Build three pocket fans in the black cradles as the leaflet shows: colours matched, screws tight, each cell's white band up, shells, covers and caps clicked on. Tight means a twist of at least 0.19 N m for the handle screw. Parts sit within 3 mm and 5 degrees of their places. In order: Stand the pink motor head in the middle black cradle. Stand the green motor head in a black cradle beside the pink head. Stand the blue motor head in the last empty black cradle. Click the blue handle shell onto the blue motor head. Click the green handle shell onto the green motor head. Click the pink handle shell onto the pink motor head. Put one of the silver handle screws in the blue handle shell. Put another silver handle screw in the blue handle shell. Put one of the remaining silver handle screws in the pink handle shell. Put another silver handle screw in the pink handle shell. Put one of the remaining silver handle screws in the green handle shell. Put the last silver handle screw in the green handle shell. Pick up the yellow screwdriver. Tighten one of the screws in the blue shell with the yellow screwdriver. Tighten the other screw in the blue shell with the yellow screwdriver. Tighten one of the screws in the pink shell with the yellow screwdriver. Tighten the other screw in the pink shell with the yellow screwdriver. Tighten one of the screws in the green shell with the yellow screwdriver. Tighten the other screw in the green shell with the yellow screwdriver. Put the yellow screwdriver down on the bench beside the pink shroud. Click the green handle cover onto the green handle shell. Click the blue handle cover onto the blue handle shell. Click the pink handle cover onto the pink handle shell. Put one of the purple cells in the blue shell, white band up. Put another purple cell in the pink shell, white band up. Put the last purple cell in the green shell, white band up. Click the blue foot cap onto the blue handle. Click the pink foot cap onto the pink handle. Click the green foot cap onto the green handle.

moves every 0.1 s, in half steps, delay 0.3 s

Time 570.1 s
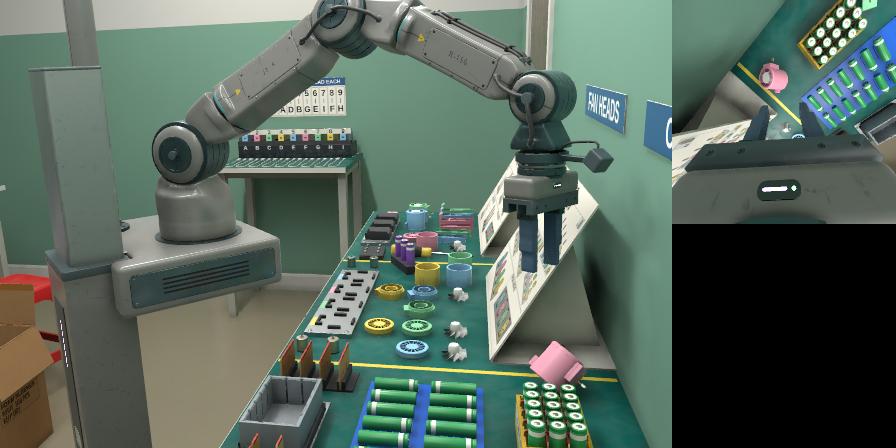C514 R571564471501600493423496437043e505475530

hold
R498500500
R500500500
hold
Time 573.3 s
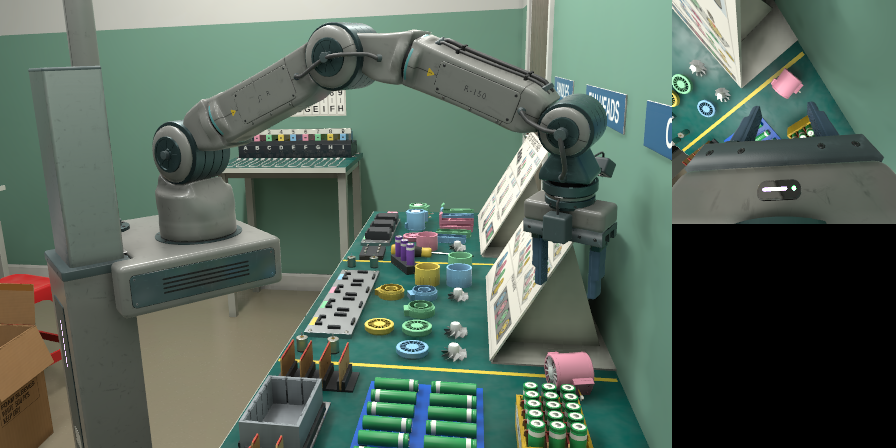C514 R580579466506599515580504440066e506496502

R504538499502444486500
R504538499502450486500
R504538499503458490500
R505542503501474494500
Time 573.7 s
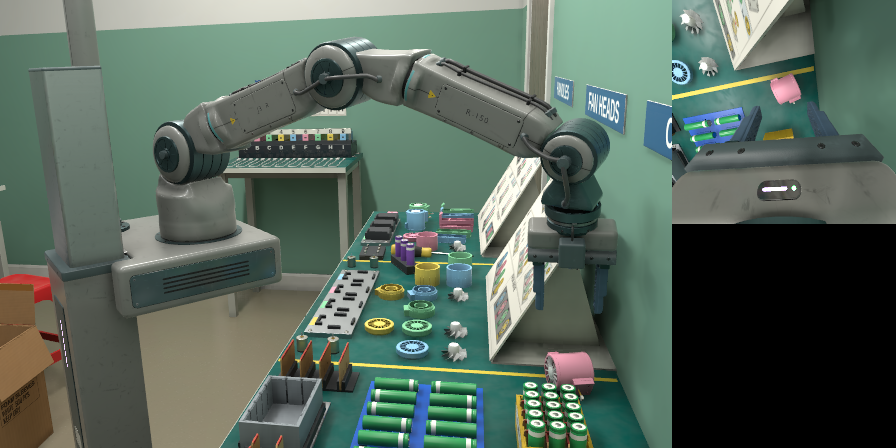C514 R581586466507598520598497480066e505502498

R505544507
R503530506500498498500
hold
hold
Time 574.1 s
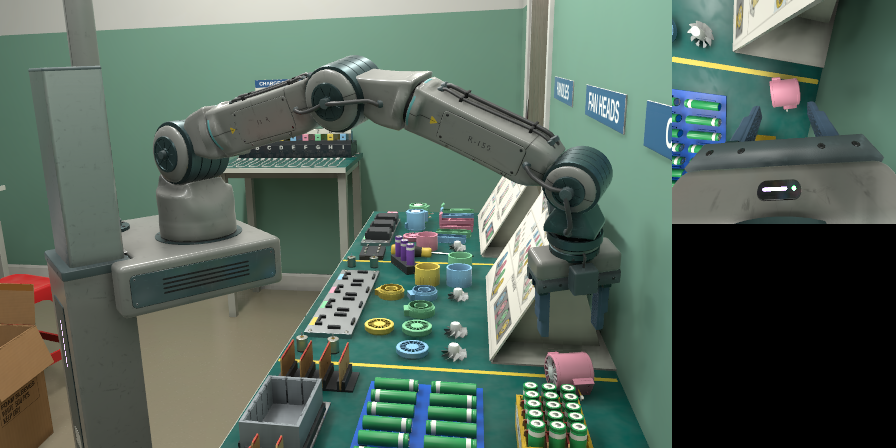C514 R582595466508597523599490506066e506509495

hold
hold
hold
R503520506
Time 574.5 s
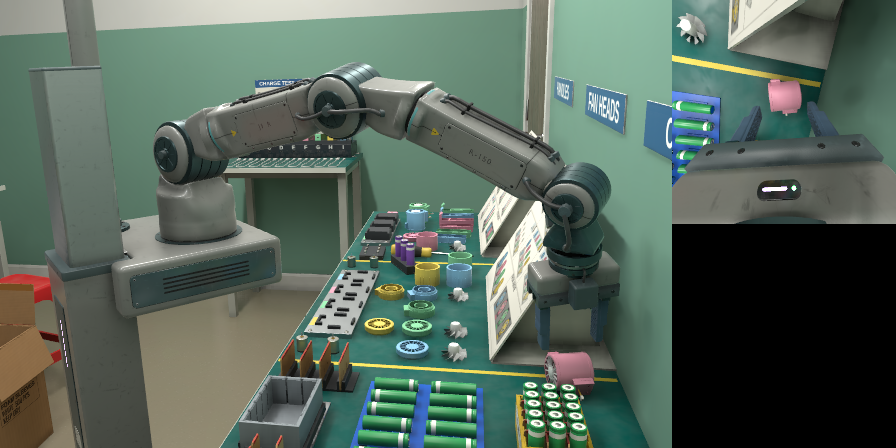C514 R582597467509597523599489506066e506510495

R505542509
R506558513
R506556513
R504546512
R503534508
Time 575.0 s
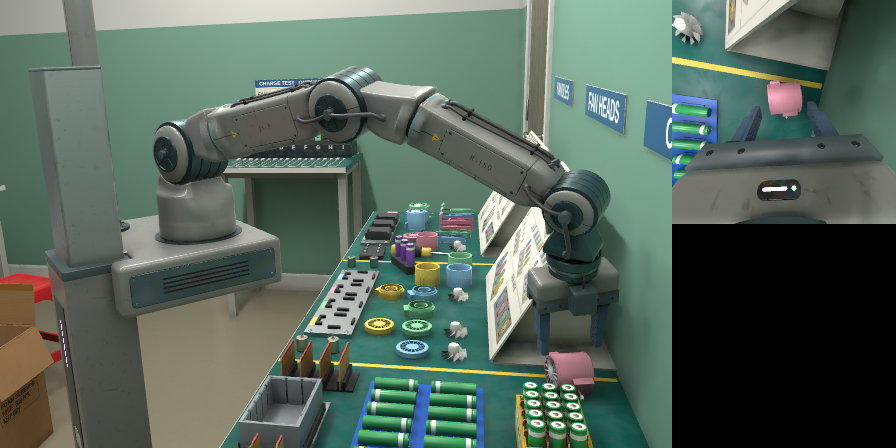C514 R583603468509597524599490506066e508514495

R503518504
hold
hold
hold
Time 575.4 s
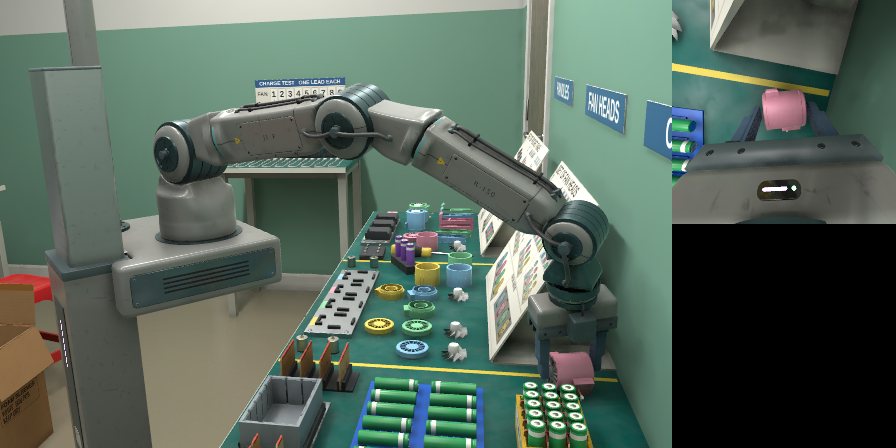C514 R584612470509597524599490506066e509519496

R498500500500500500460
R498500500500500500460
R498500500500500500460
R500500500500500500490
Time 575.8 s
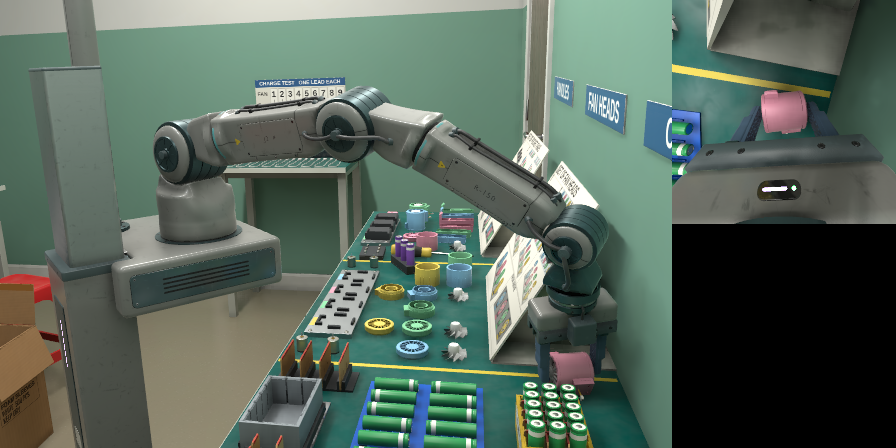C514 R584612470509597523599489506057e509518496

R500492500500500500490
R500478500500500500490
R500460500
R500450500
R500448500
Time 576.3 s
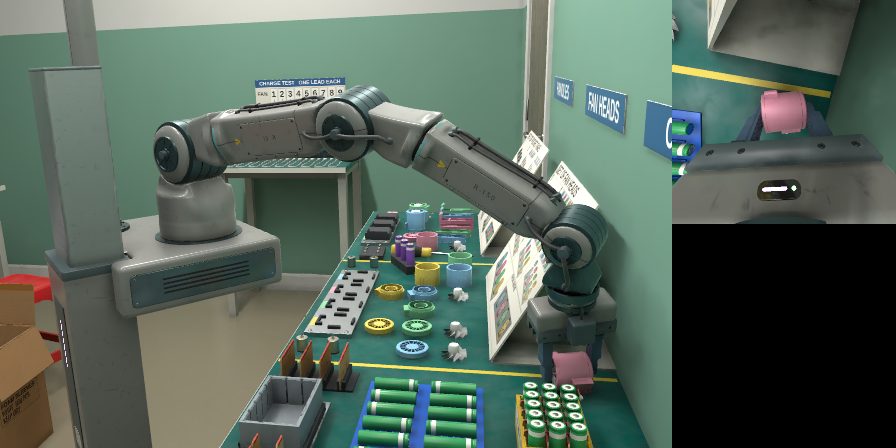C514 R584611470509597523599489506056e509517496

R500454500
R500466500
hold
R500496500
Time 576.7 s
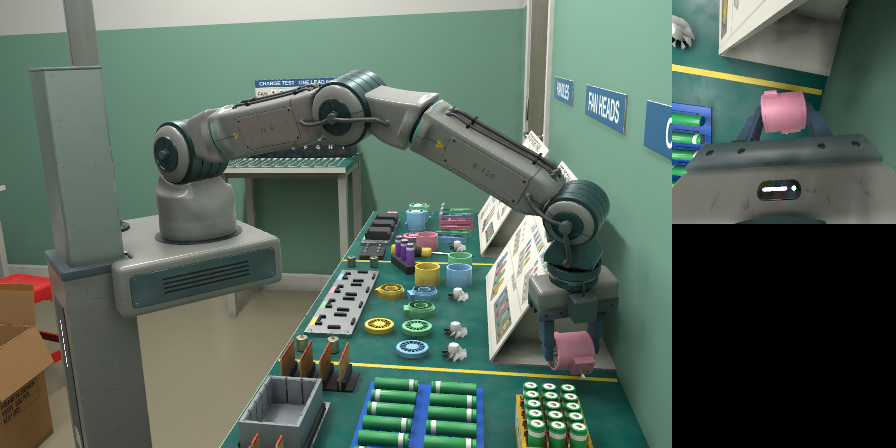C514 R584601470509597523599489506056e507510496

hold
hold
R500478500
R500454500498500500500
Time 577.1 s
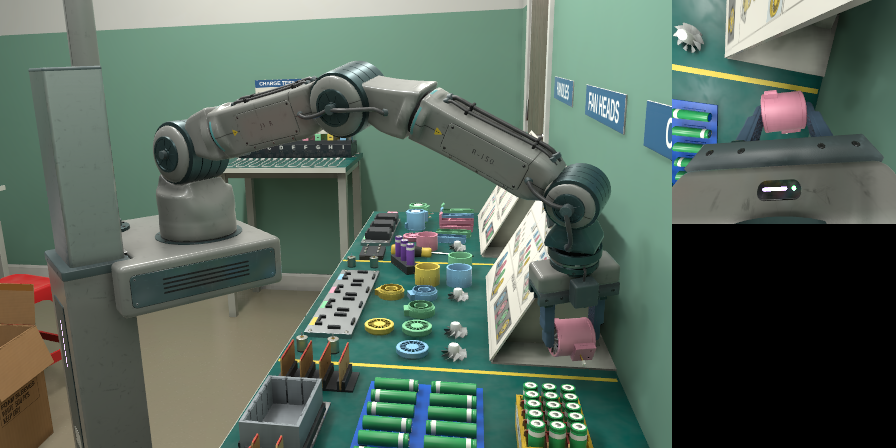C514 R584598470509597524599489506056e507509496

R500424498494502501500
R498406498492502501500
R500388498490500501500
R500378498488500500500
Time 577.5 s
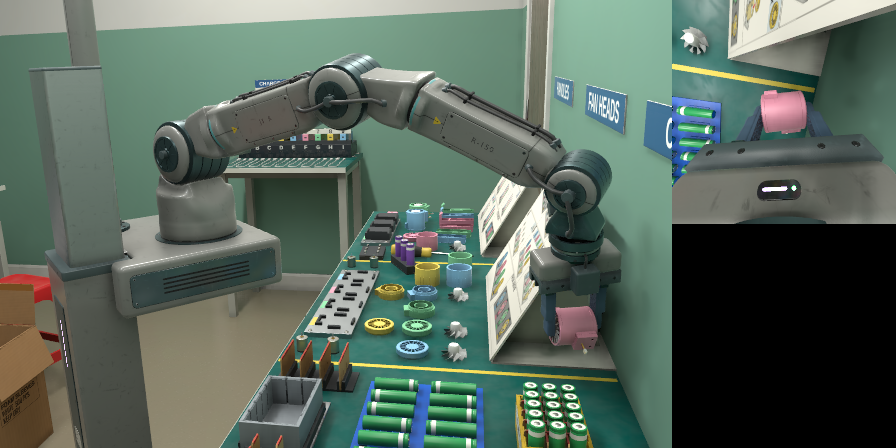C514 R584590470509597522599490505056e506504498

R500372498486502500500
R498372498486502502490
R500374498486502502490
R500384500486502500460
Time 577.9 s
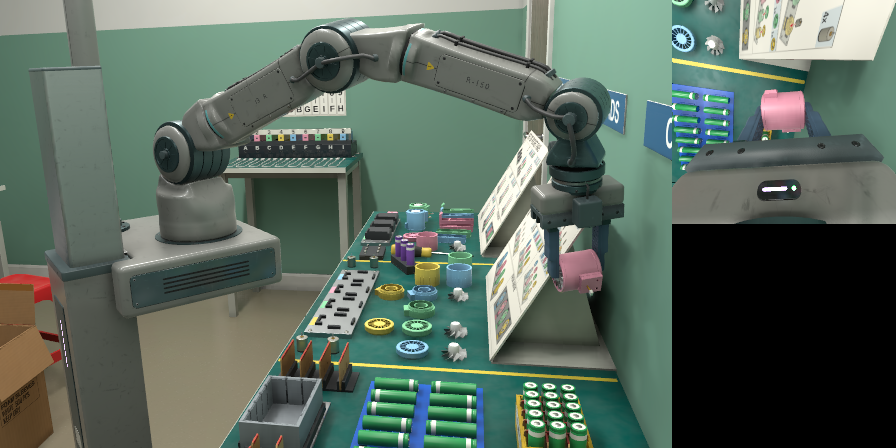C514 R584565469509599513599490505047e503490503

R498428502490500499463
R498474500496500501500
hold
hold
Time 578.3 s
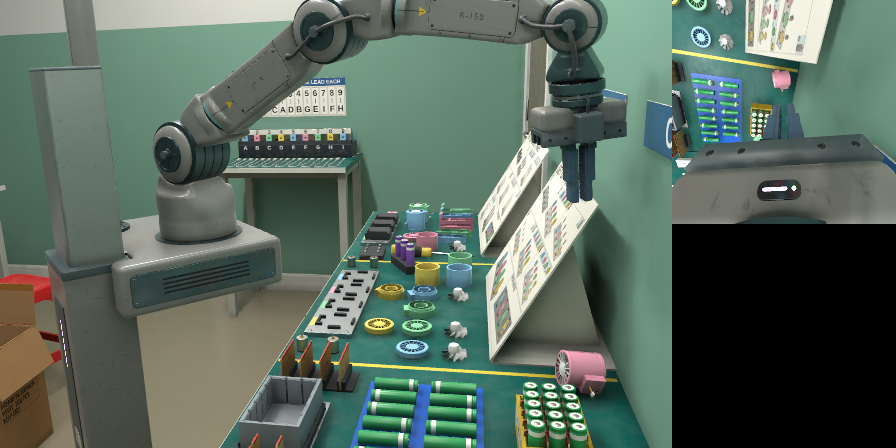C514 R584542469509599504599490505000e501482508

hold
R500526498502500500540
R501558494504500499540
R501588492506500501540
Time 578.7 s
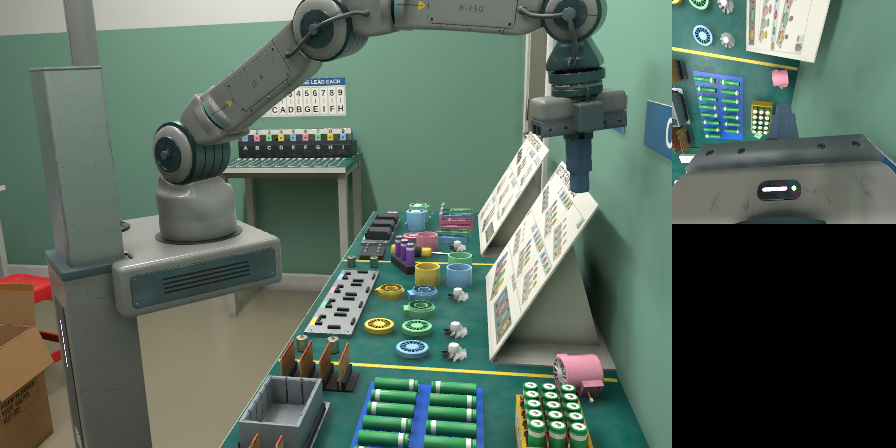C514 R584542469509600504599491505000e501482508

R501600492506500501527
R501612492508500499500
R503614492510498499500
R503612492510498499500
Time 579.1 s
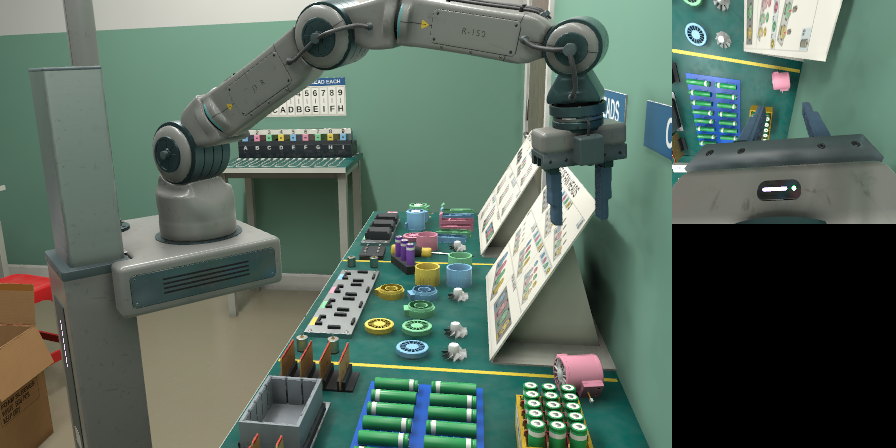C514 R584558468508599507600492505067e503488505

R503604492508500499500
R501594492506500499500
R501580496504500499500
R504564499502500500500
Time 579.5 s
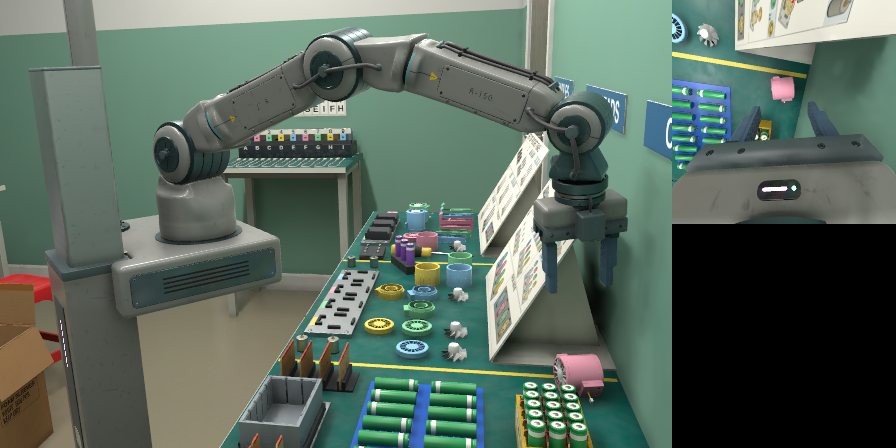C514 R584582466509599514599491505067e506500499

R503550504
R503528504
R500510502500500500500
hold
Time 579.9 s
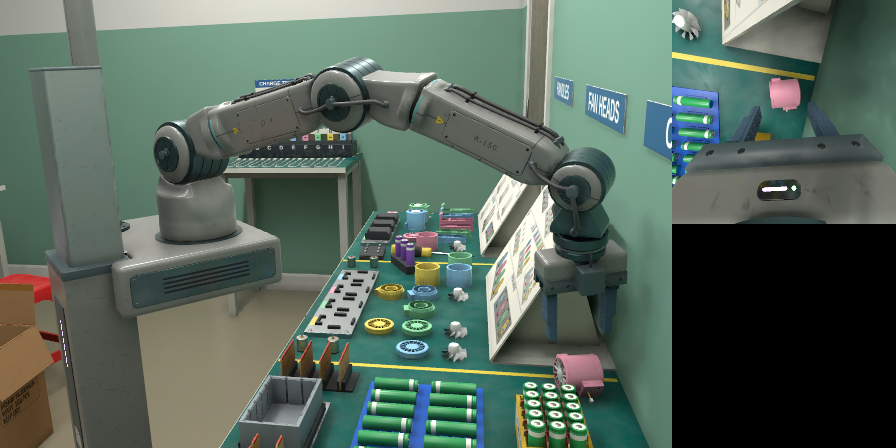C514 R585596465509598516599491505067e508509497

hold
R502520502508500499500
R505542503516500500500
R505558507516500500500
R506556511510500499500
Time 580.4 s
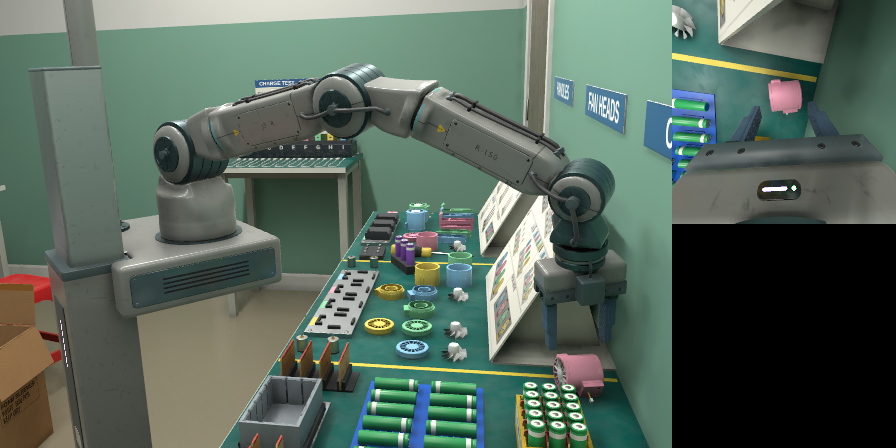C514 R585597466509598517599490505067e508512497

R504546514
R503536510
R503520504
hold
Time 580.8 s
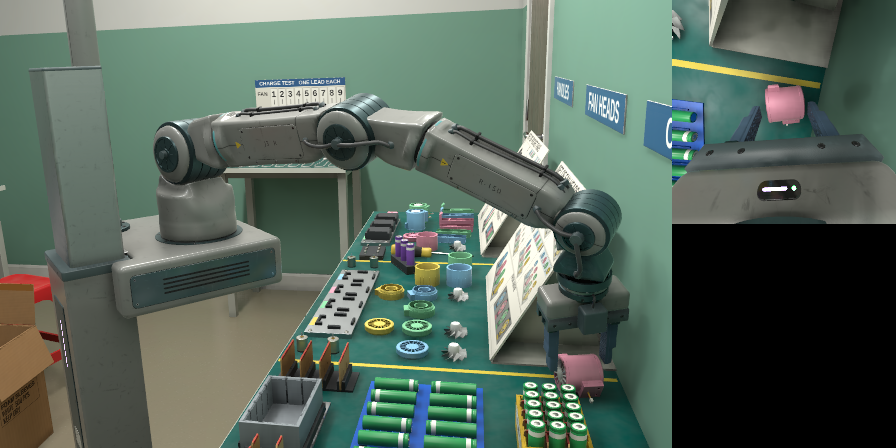C514 R586609468509596526599490504067e509524495

hold
R500500500500500500460
R500500500500500500460
R498500500500500500460
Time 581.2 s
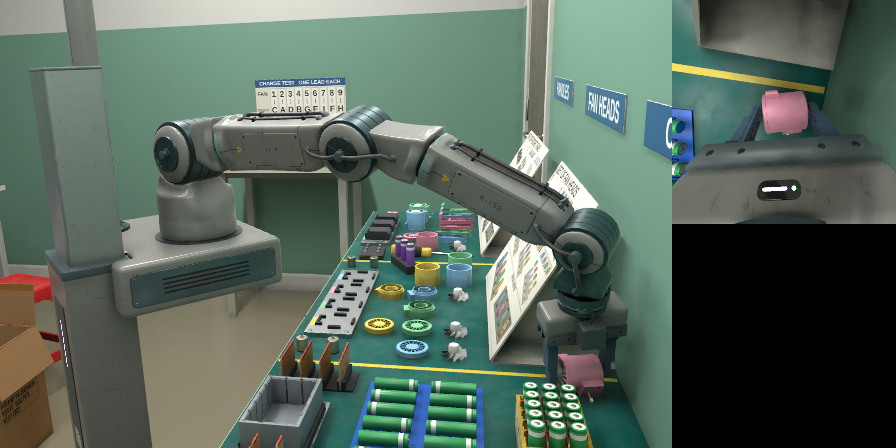C514 R587612468509596526599489504067e510526495

R498500500500500500490
R500498500500500500490
R500486500500500500490
R500470500
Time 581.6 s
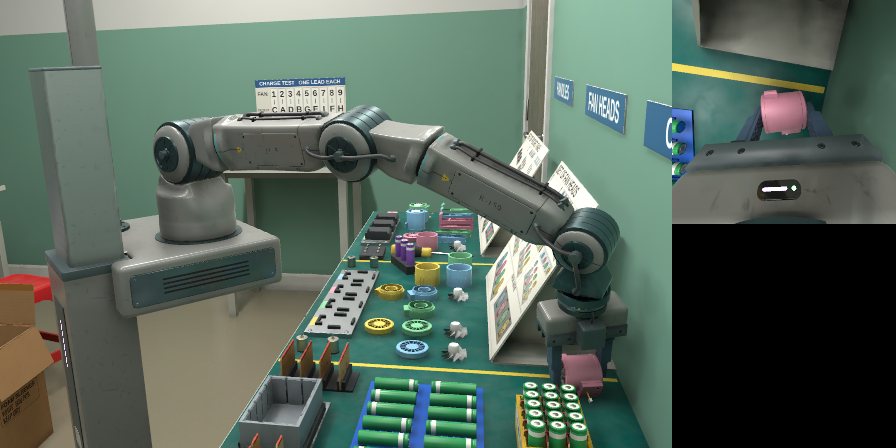C514 R587612468509596526599489504056e510526495

R500454500
R500446500
R500450500
R500458500
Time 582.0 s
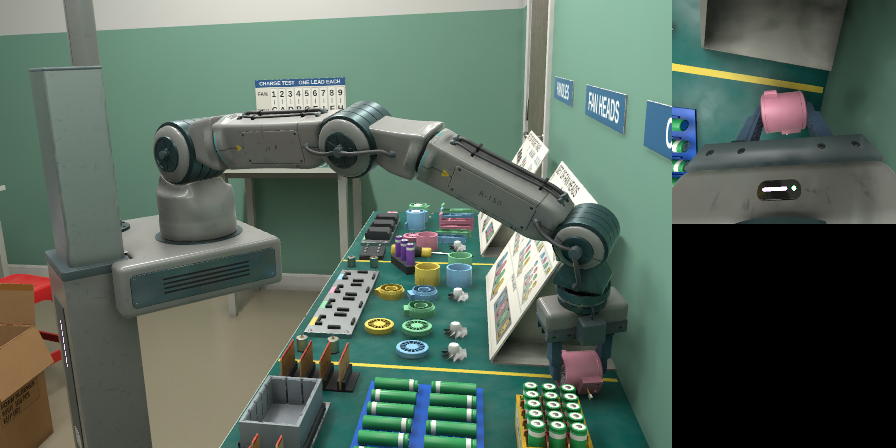C514 R587608468509596526599489504056e509522495

R500476500
hold
hold
R488480498
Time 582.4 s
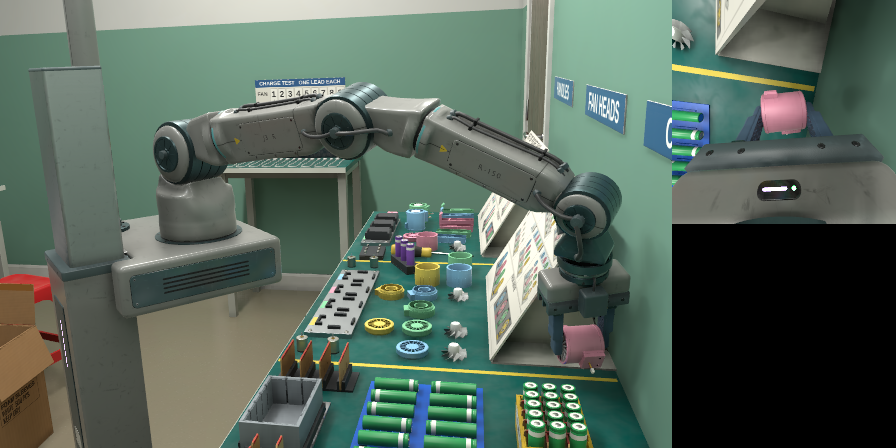C514 R587599468509596526599489504056e508516496

R473460494
R451448493496500501500
R433456497490500501500
R420468503486502502500
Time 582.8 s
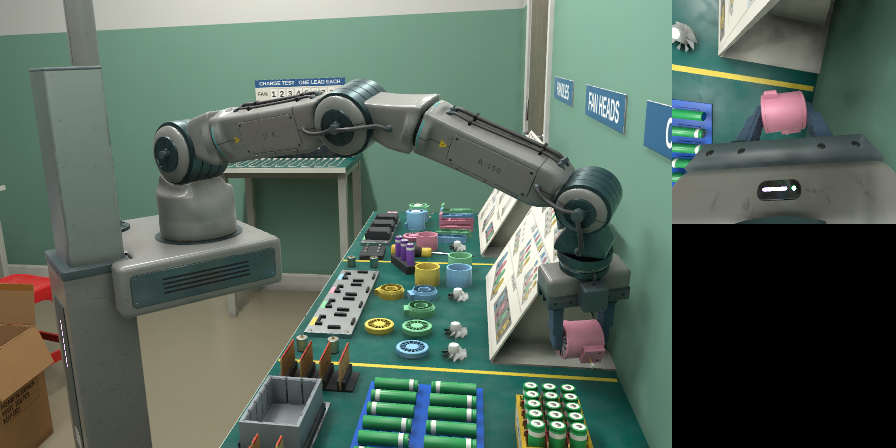C514 R585596468509596526599489504056e506511495

R413478510484502502500
R411488513482502503500
R413492516482502501500
R416494522480502501500
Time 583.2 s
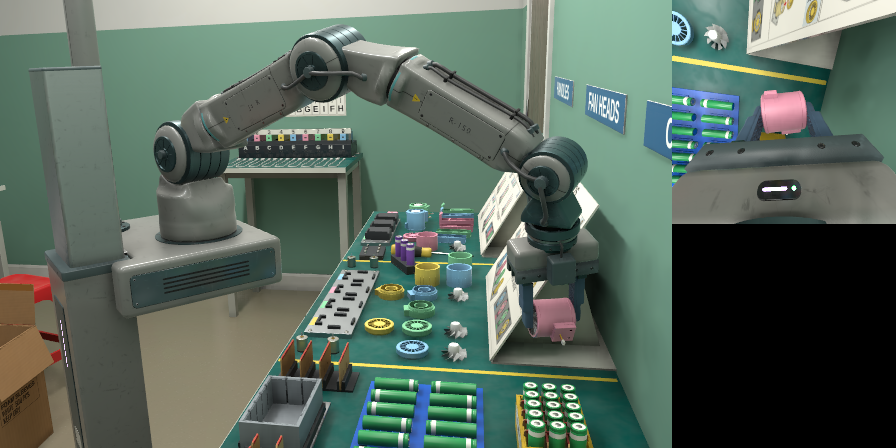C514 R571588468509598518599490504056e496488497

R422494531480502503500
R433496544478502503500
R447498556478502503500
R465500568476502501500
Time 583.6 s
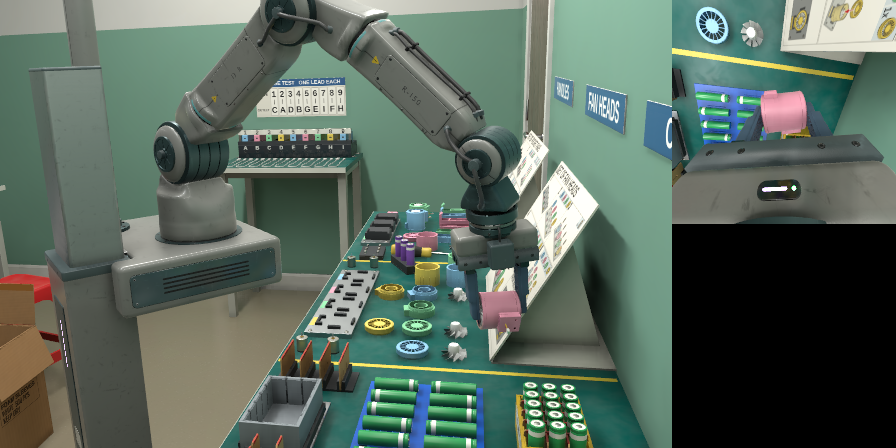C514 R553586471509599504599490504056e488471505

R480500574476502501500
R493500578476502501500
R503500578476502503500
R509502578476502503500
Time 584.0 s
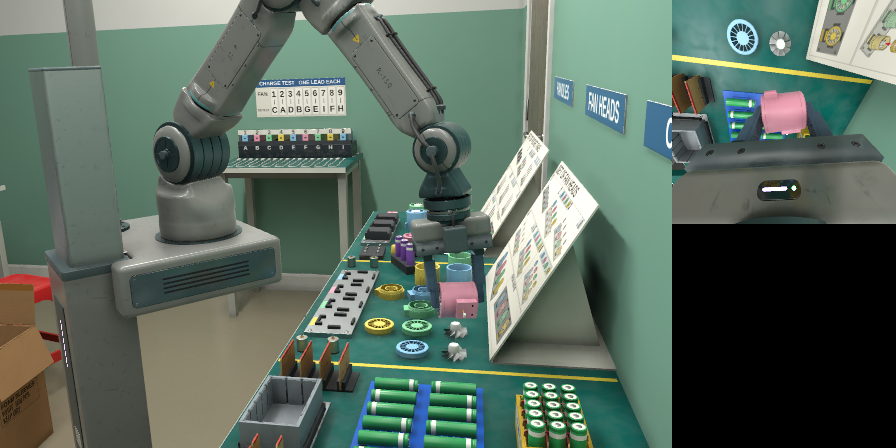C514 R543586483509599488600492504056e488461522

R511502577476504501500
R511502577476504501500
R513500577476502501500e521520634
R513504579476502501500e515528633
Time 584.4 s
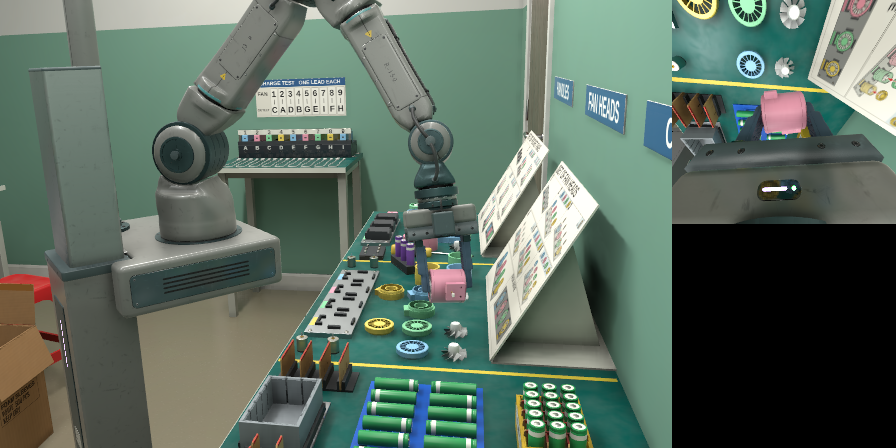C514 R544586499507596471600494503056e494460545

R515506579476502501500
R517510578478502501500
R519514578478502501500
R521522576480502501500
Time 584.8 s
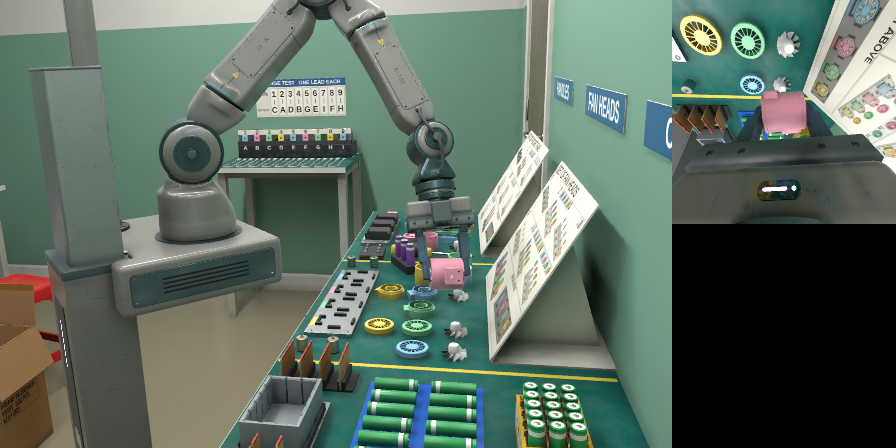C514 R546587515506589455600495502056e497465572

R527530575482502501500
R530540567484502500500
R531550560484500500500
R527554551488500500500
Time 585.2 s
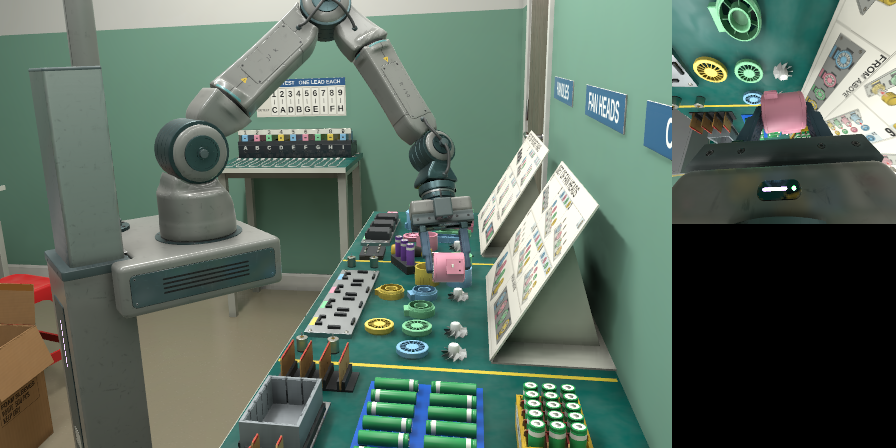C514 R550590531505581442600495501056e498476591

R521554537492500501500
R513550518
R505542507
R500524502
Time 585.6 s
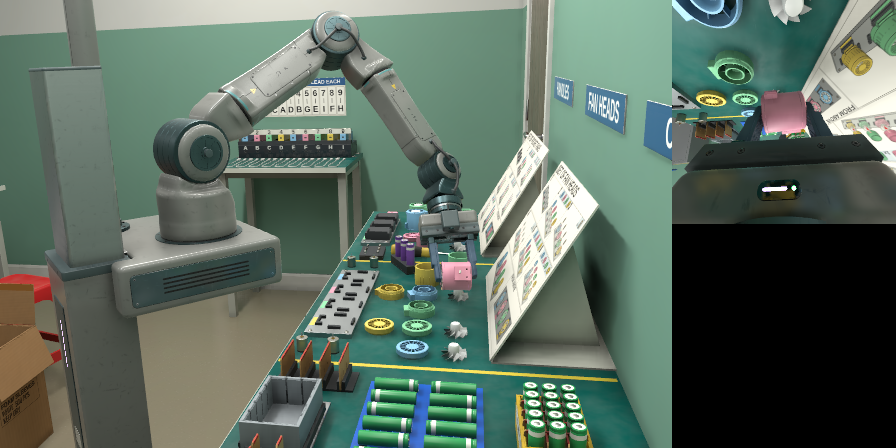C514 R556600543504575434600496501056e502490602

hold
hold
hold
hold
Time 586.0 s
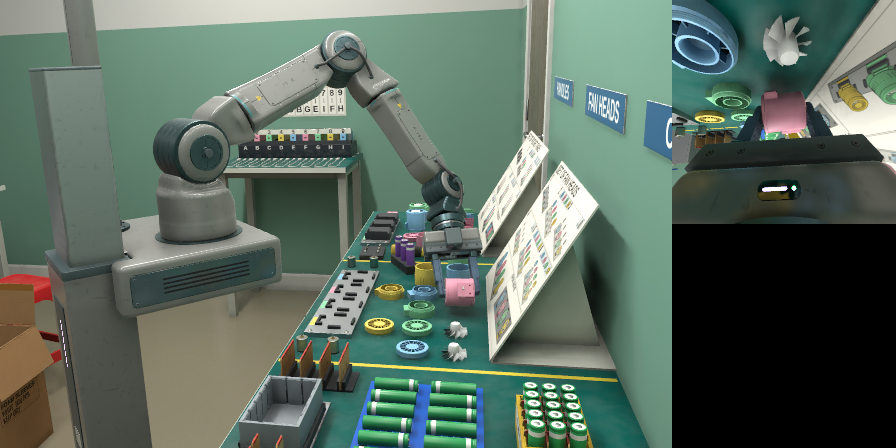C514 R557608545504574433600496501056e504495603

R500508500498500498500
R500516500
R500520500
R500514500
R500508500
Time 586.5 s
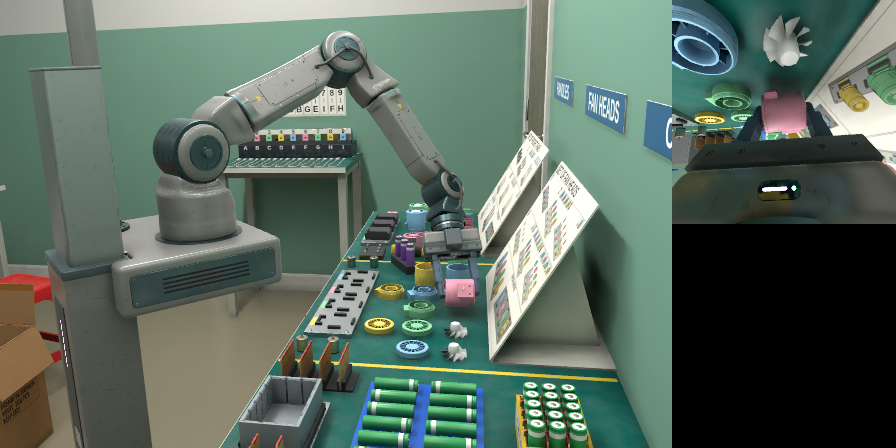C514 R557609545504574433600495501056e504497604

hold
hold
R500502500500500500510
R500502500500500500509
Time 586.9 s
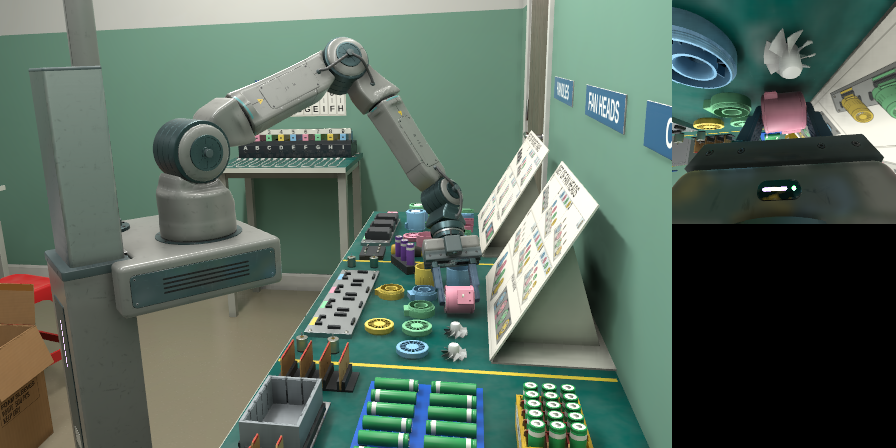C514 R557611545504574433600495501056e505498605

hold
hold
hold
hold
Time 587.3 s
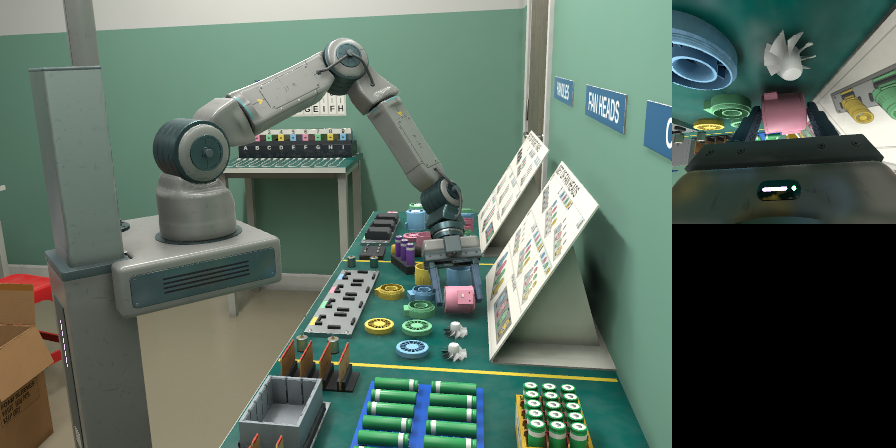C514 R557611545504574433600495501065e505499605

R500500500508500501500
R500500500516500500500
R500498498524502501500
R498500502531502502500
R500500502536502501500
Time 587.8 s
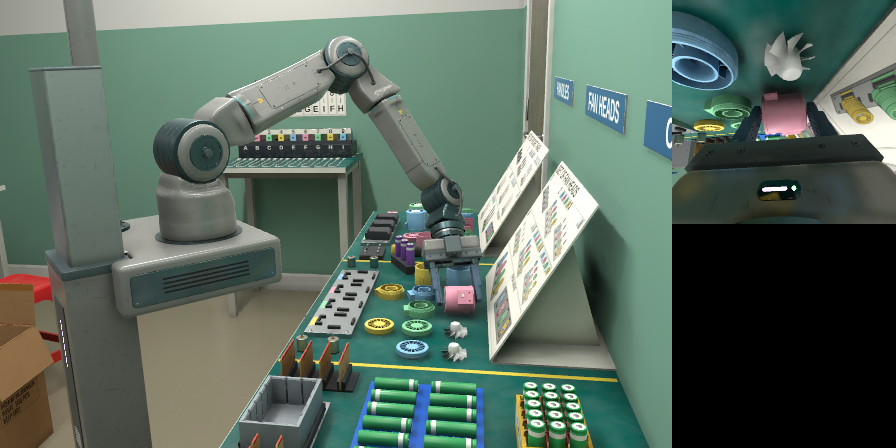C514 R557611545504577437600495501065e506496602

R500500502538500501500
R500498502540500500500
R499500504540502500500
R500500502540502500500
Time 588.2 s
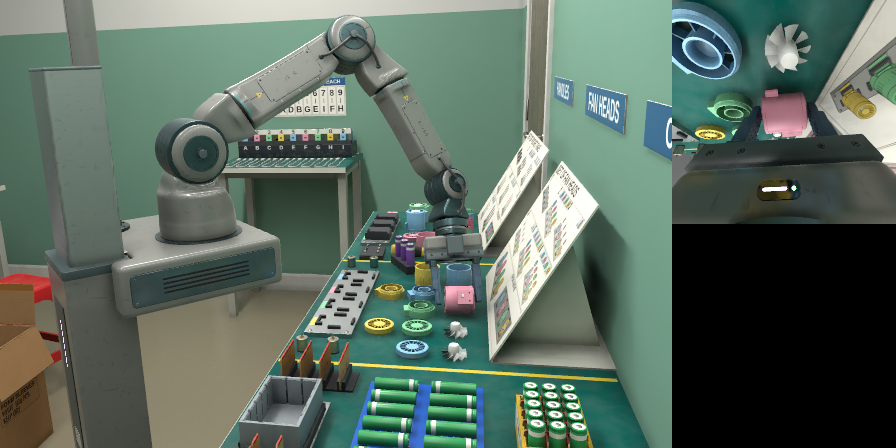C514 R557612545503590457600496499065e509485585

R500500502540502500500
R500498502540502500500
R498498502540500500500
R498498502540500500500
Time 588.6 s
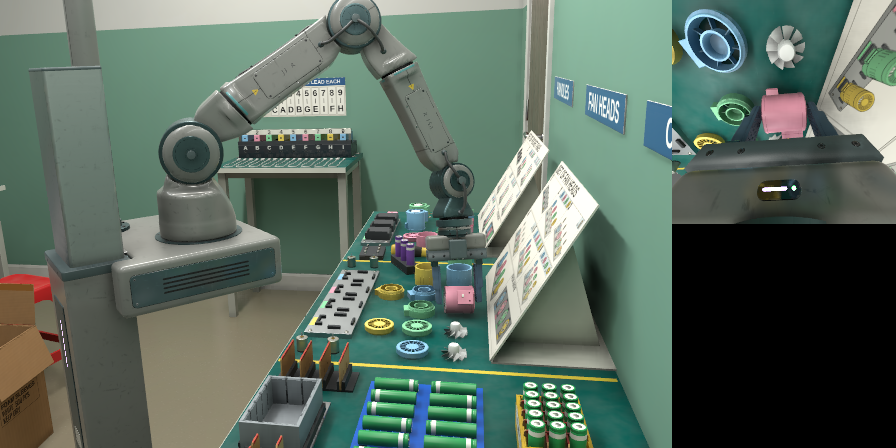C514 R557612546502599484600497497065e511478560

R498500500540502500500
R498500500538502501500
R498500502536500501500
R500498502533500501500
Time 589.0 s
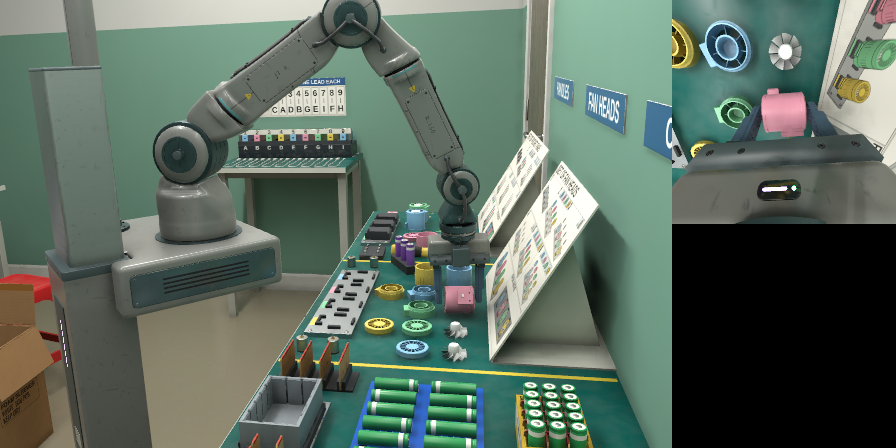C514 R557611546502599512600498495065e509478534

R500500502526502500500
R500500502520502499500
R498500502516500500500
hold
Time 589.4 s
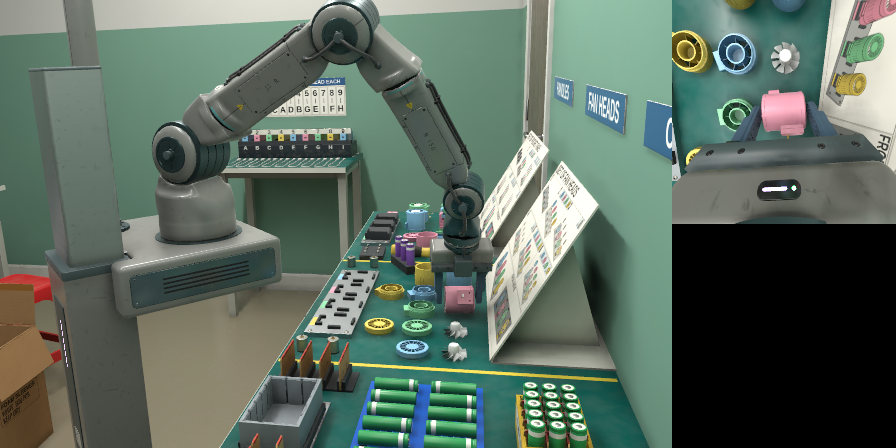C514 R557611547502594534600500494065e506484515

hold
hold
hold
R500500500500500500460
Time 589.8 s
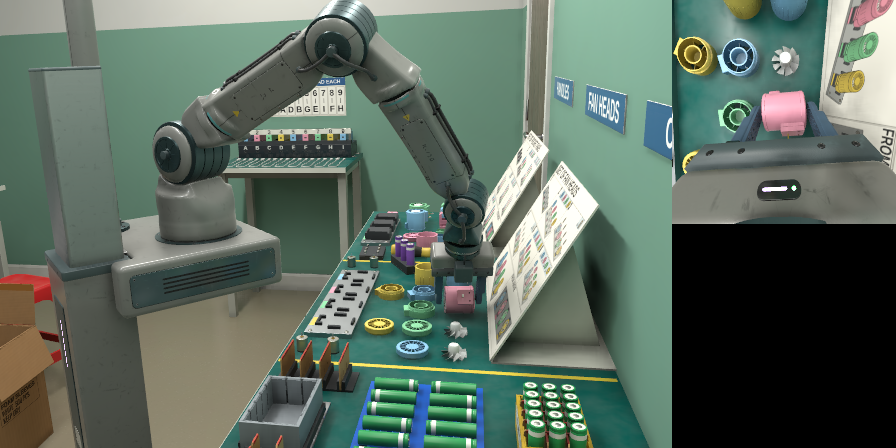C514 R557611547502592540600500494065e505487509

R500500500500500500460
R500500500500500500460
R500500500500500500490
R500496500500500500490
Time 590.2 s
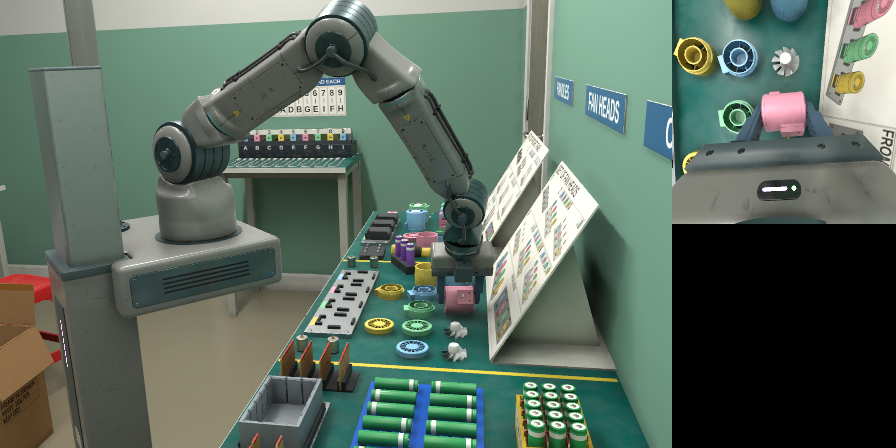C514 R557611547502592540600500494053e505487509

R500478502500500500490
R497458507500502502500e486466516
R494446527501510504500
R491446550503518508500
R489452566504526512500
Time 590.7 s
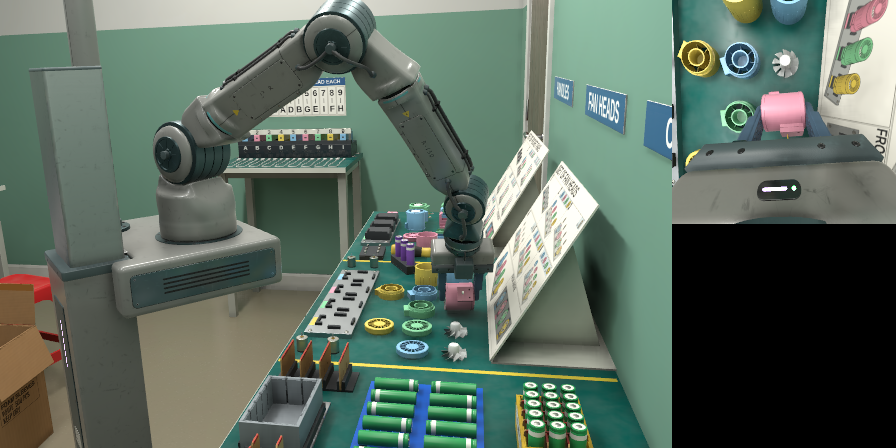C514 R557607547502591540600501494053e503483510

R488460570504530514500
R488464570504532514500
R487468568504532514500
R487470564504534514500
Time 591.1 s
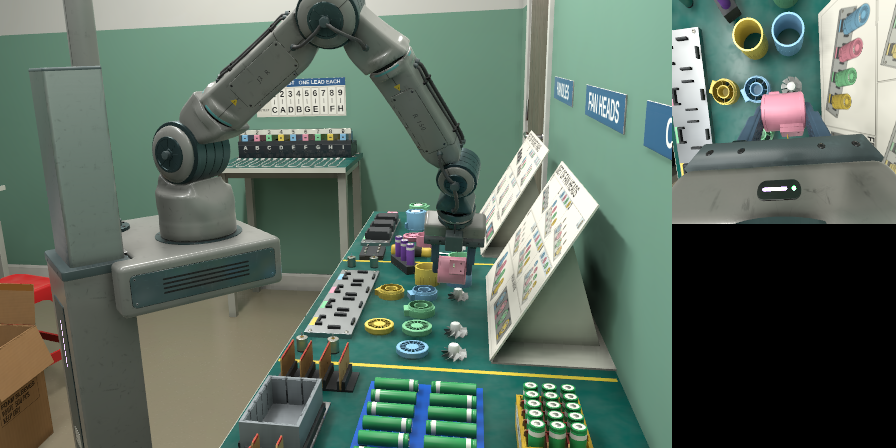C514 R554597559502591542597508477053e501474519

R487472564504534516500
R489472562504534516500
R488474560505534518500
R490478560505536518500
